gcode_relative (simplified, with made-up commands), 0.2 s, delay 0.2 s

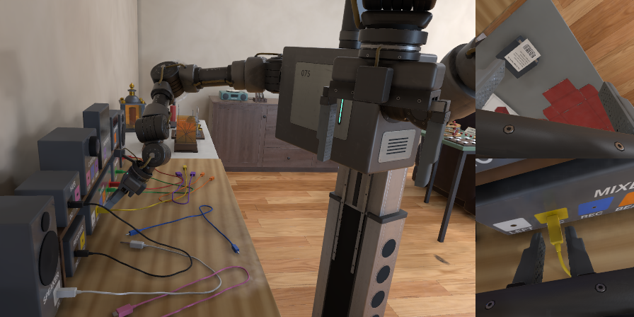R 585 -369 65, 63 -23 -74, -35 -94 -1, 25. L 415 397 413, -1 0 -100, -34 94 0, 110. Base. Camera 767 669 534, -49 -82 -29, -87 50 6

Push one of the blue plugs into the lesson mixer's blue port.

T1 G91 G1 X-17.4 Y34.0 Z4.9 A0.3 B-0.3 C11.6 S24.7
